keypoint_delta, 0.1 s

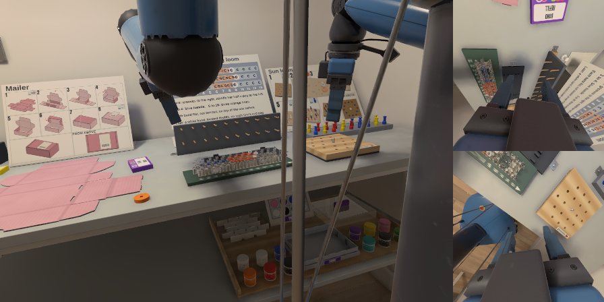R 249 103 605, -5 98 17, 42 -13 90, 60. L -154 87 700, 16 91 39, -25 -34 91, 60. Base. Camera 250, -2 28 96, 100 8 0

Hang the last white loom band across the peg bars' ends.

done
